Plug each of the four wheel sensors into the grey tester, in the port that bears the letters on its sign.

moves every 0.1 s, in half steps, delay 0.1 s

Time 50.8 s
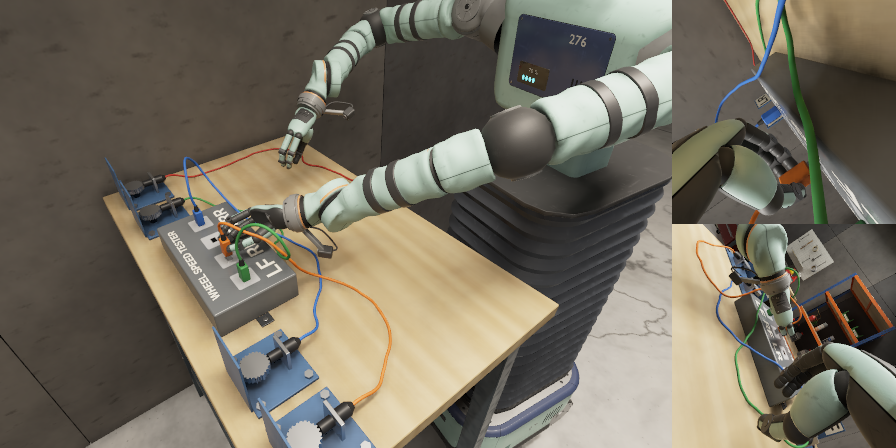C537 R472611452467592480466469411030t512518604i518560605m504560606e525565546 L450615387421527445557499418013t512475604i518449605m503449605e557563372

L504504498501500498500t503483494i499510496m500507497
Lt504481494i499511496m500508497
Lt504480493i499512496
Lt505476490i499515494m501510496
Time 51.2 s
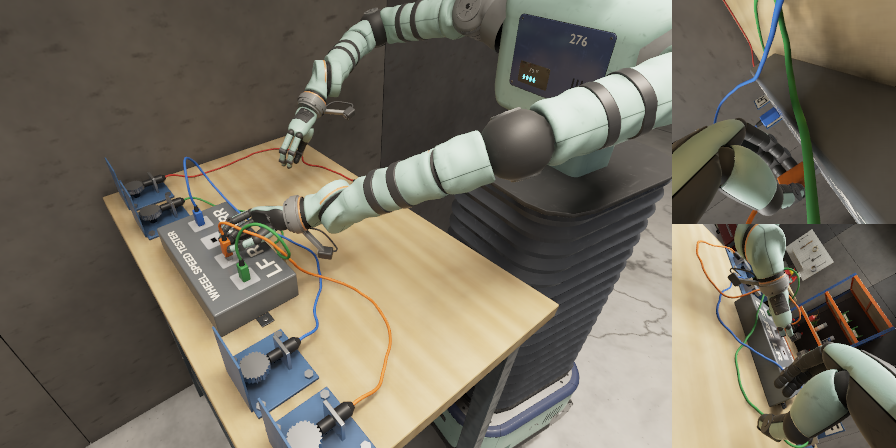C537 R472611452467592480466469411030t512518604i518560605m504560606e525565546 L450615388421527445557499418013t511474604i518449605m503449605e557563372

L505502496t507463480i499524488m501515493
L506504495t508459475i498527485m501517492
L506504495t508459474i499528484m502517491
L506506495t508459474i499529484
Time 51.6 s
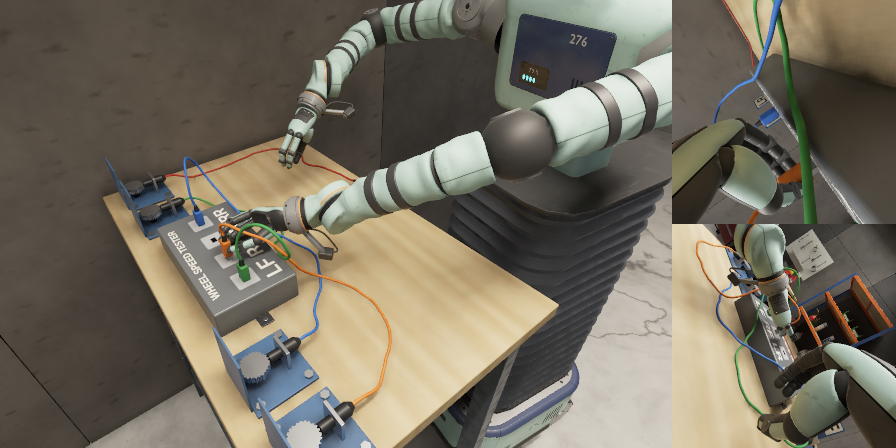C537 R472611452467592480466469411030t512518604i518560605m504560606e525565546 L450616387421527445557499418011t511473604i517449605m499450605e557563371

L505506494m505516492
L504506491
L509510489
L508516486
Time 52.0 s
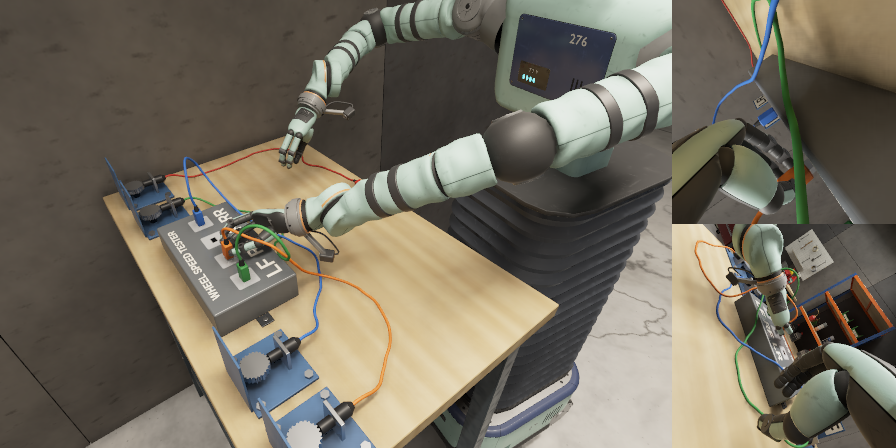C537 R472611452467592480466469411030t512518604i518560605m504560606e525565546 L451616387421527445557499418011t513473604i517448605m500451604e557564370

L509520482
L510524480
L507526480
L506526482
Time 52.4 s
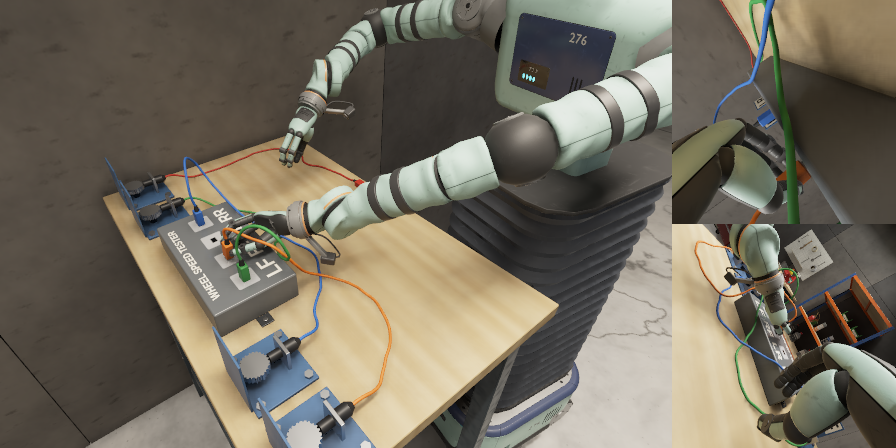C537 R473611452467592480466469411030t512518604i518560605m504560606e525565546 L451617386420526445557500418011t511470603i517446606m499448605e558566370

L504526485
L503526487
L501526488
L500528490
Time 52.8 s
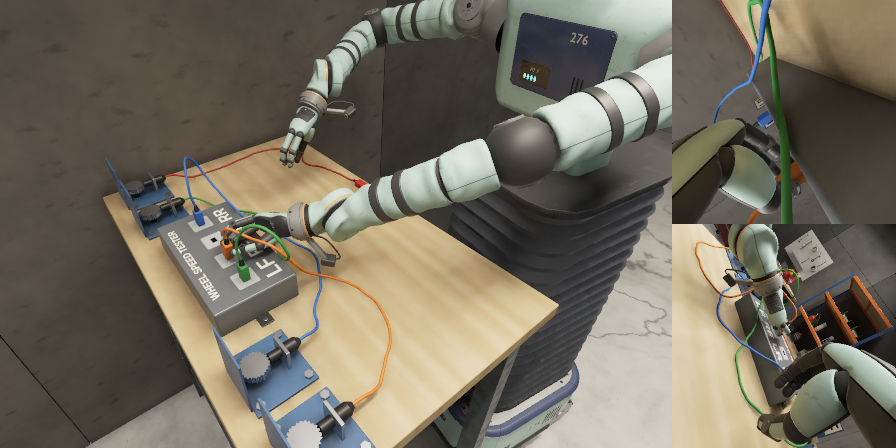C537 R473610452467592480466469411030t512518604i518560605m504560606e525565546 L451617386420526445557500418011t510470603i517445606m499447605e558567371

hold
hold
hold
hold
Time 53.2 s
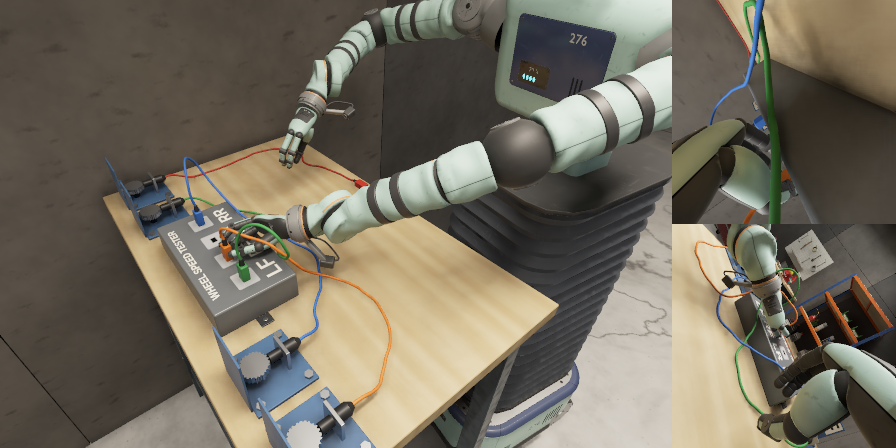C537 R473611452467592480466469411030t512518604i518560605m504560606e525565546 L450619387421526445557500418011t507469602i517446606m498446606e558568372

Rt500494500i500506500m500506500 L503504492t506479491i500518493m504511496
L504494498t500501500i500501500m500501500
L504494498i500499500m499499500
Lt499501500i499498500m499498500
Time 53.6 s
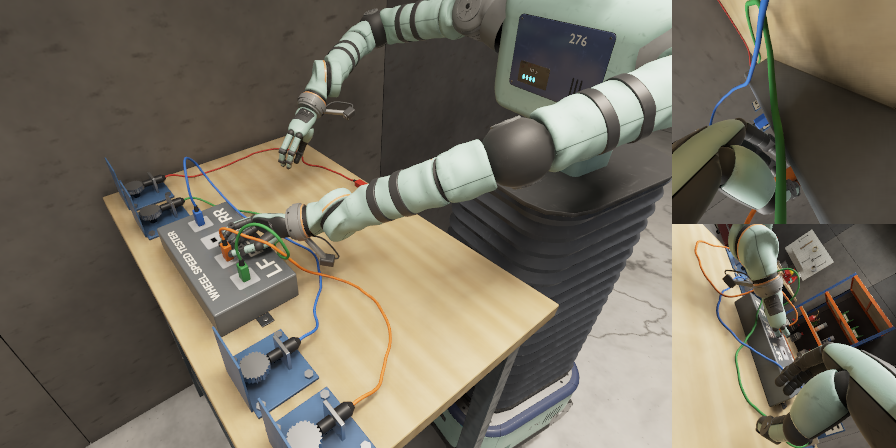C537 R472611451468592480466469411039t512514604i518565606m504565606e525565546 L450618387421528445557499418014t508471603i517445606m499445606e558566371

L506494499t500501500i500498500m499498500
R509496504500502500500 Lt500502500i500498500m500498500
R527496511499506492500 L506494499t502509501i500493499m501494499
R549498518499512482500 L506492502t503509501i500495499m504495499
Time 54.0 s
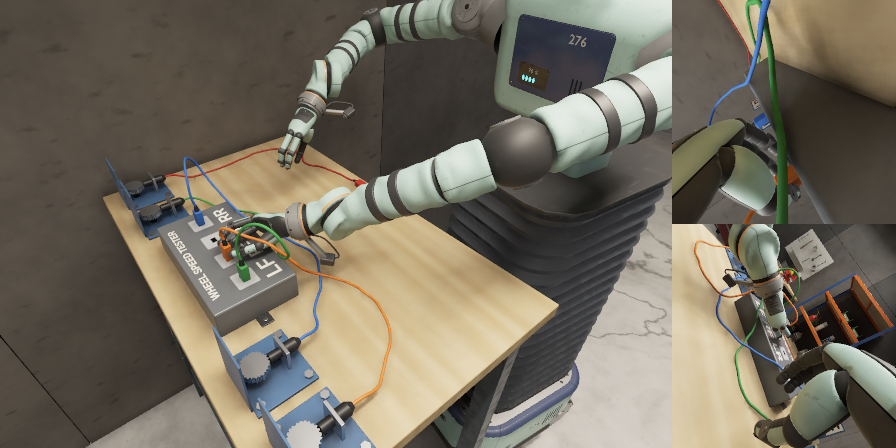C537 R474611452468593480464469412041t512512604i518566605m504566606e526564547 L450618387421528445557499418018t508473603i517442606m498442606e558565371

R565502524498516476500 L514480511t504508501i500498499m503498499
R571504529496518472500 L524466521m503500500e495462484
R569508528496520469500 L533456536m503501500e493452482
R566512525497520470500 L544454548t501501500i501501500e495454484
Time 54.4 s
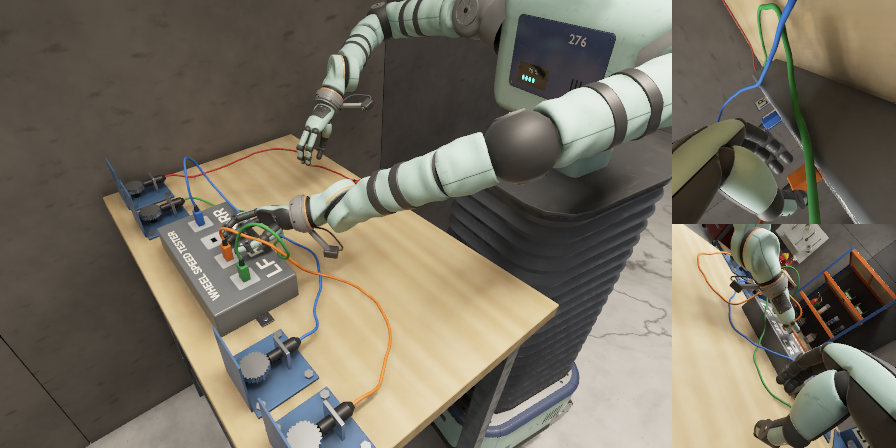C537 R488612458484597481448476418041t512512604i518566605m504566606e533561554 L454613390421528445557499418030t511482604i517438605m501439605e557558367

R559516522497520470500 L557460557e498460483
R553518520497520470500 L567466561503498500500e500470487
R548522519496520469500 L564476549510492500500e503484490
R544526518497520470500 L556482535518486499500
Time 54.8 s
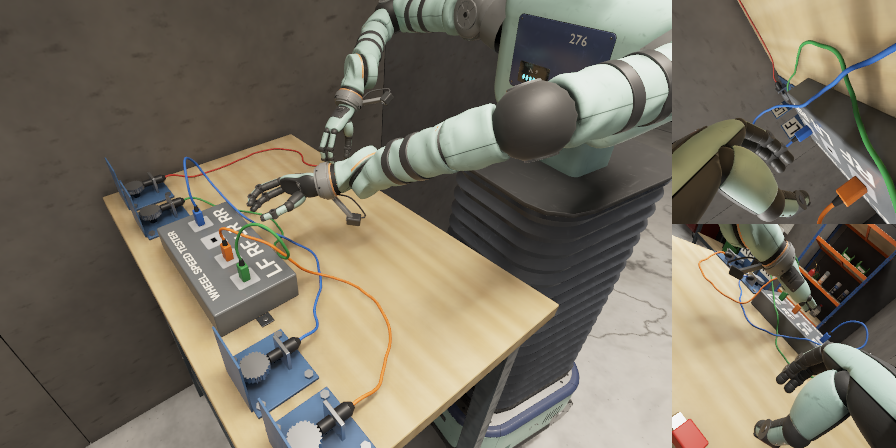C537 R499616462501598480433486427041t512512604i518566605m504566606e537559557 L465606402422528445558500418030t512482604i518439605m503439606e557551364

R541530516498516473500 L551488526525482497500
R533530513499512479500 L548492519528480496500
R520516507499508489500 L549494515529480495500
L548496509529480495500e508524486
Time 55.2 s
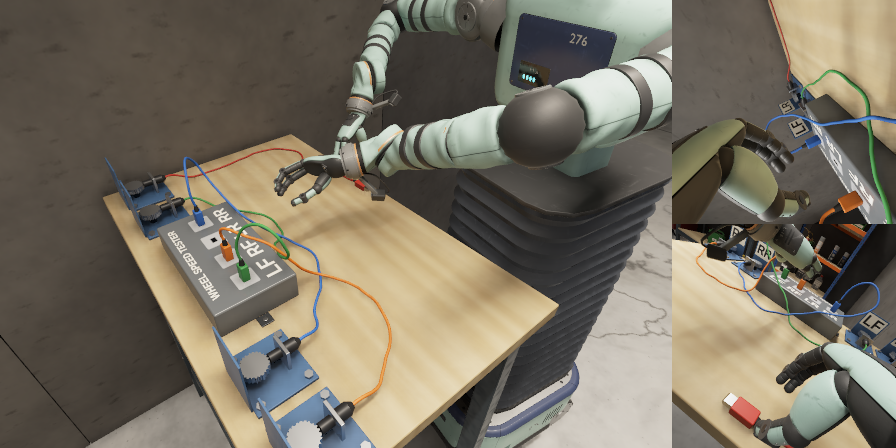C537 R508622466518595476423499436041t512512604i518566605m504566606e541560559 L476604408430540441568512427030t512482604i518439605m503439606e558553361

R504498498 L549498505528478496500e509526489
L549500502528478496500
L547500498528480496500
L546502495528480496500
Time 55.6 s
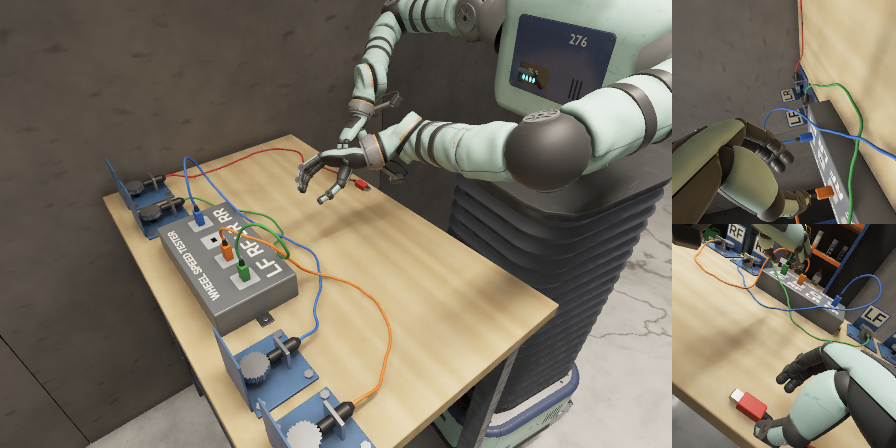C537 R509623466519595475422500438041t512512604i518566605m504566606e541561559 L487604410441556442579524443030t512482604i518439605m503439606e560560358

L545504494528478496500
L542504492526478495500
L540504488526480495500
L538506486528480496500e521532486
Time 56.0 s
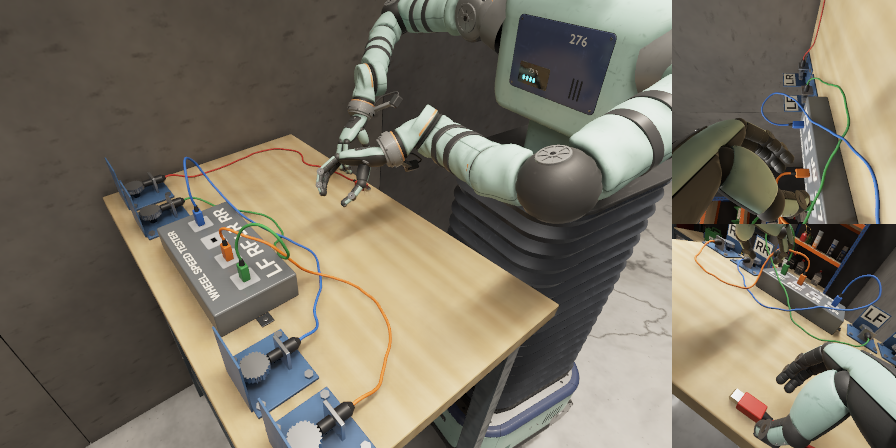C537 R509623466519595476422500437041t512512604i518566605m504566606e541561559 L498606408454572448588531465030t512482604i518439605m503439606e566571353

L534506486528478496500
L528506486528478496500
L523506487528480496500
L520506487528480496500
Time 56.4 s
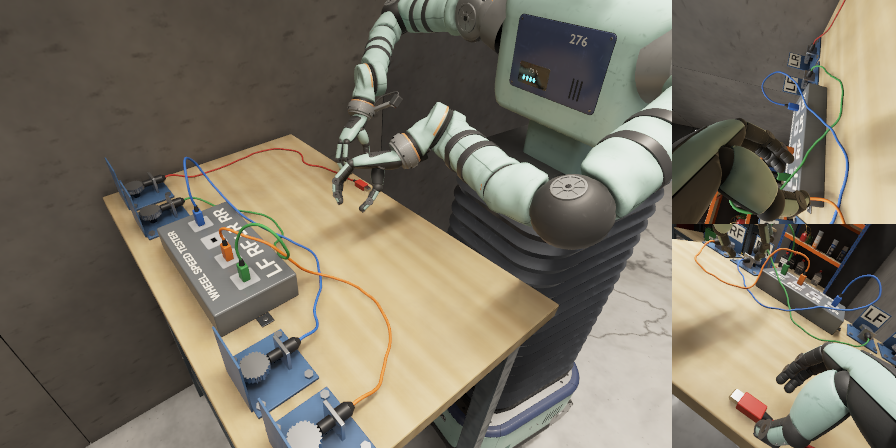C537 R509623466519595476422500437041t512512604i518566605m504566606e541561559 L505609406464584459593534488030t512482604i518439605m503439606e571579351

L514504491528480496500
L509504492526480495500
L505502494515488497500e504508501
hold
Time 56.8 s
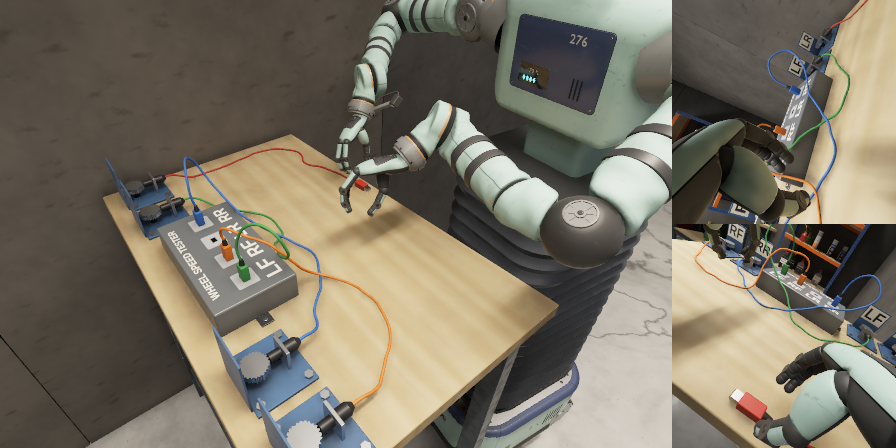C537 R509623466519595476422500437041t512512604i518566605m504566606e541561559 L508610404472592473595531508030t512482604i518439605m503439606e575584351

hold
hold
hold
R507518490500502500500t500506500i500495500m500495500
R512538481
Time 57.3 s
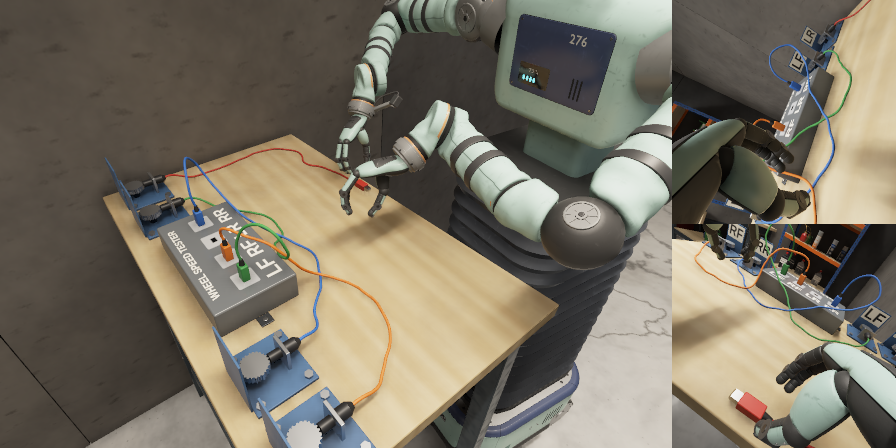C537 R509624466519595476422500438041t512512604i518566605m504566606e541564559 L508610404473592473595531509030t512482604i518439605m503439606e574583351

R508542486503502500500i500495500m500494500
R505536494t500504500i500494500m500494500
R504518498t500504500i500494500m500494500
R503502500i500494500m500495500
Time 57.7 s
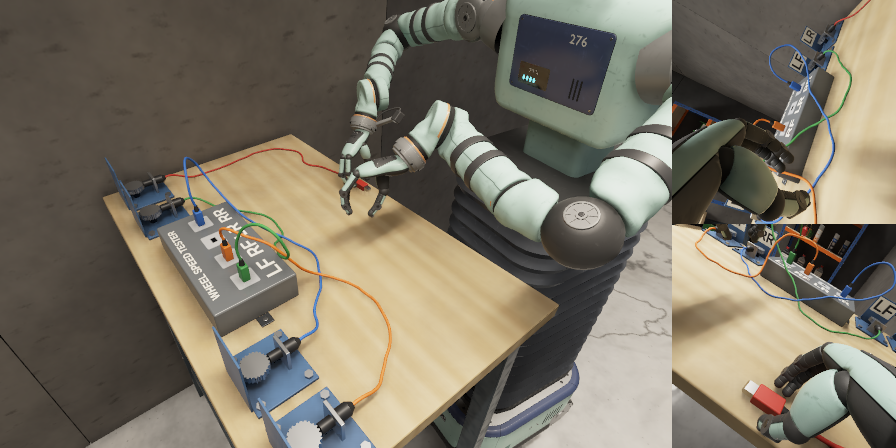C537 R510632464519595476421501439028t512518604i518559606m504559605e543572557 L507610404473592473595531508030t512482604i518439605m503439606e574583351

R504502501500500500500t500504500i500494500m500495500
Rt500504500i500494500m500495500
Rt500504500i500494500m500495500
Rt500504500i500494499
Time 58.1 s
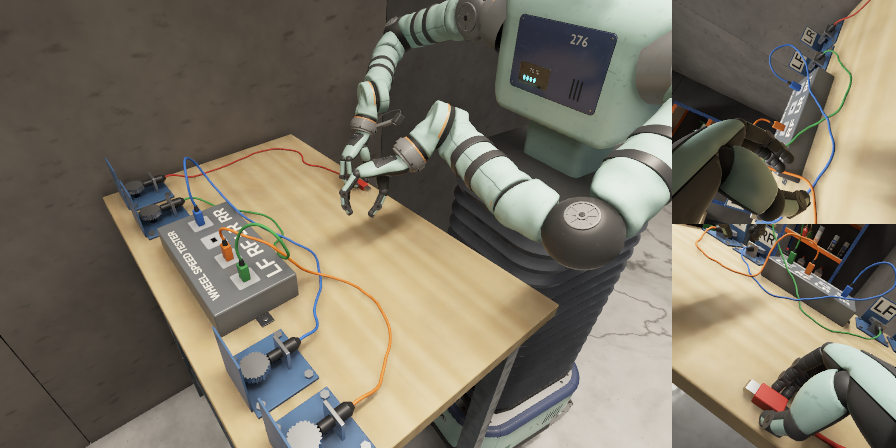C537 R510632464519595476421500438018t513523604i518552606m504555605e543573557 L508611404473592473595531508030t512482604i518439605m503439606e574583351

Rt500499500i500499499m500496500
Rm500496501
hold
Rt500502500m500501501
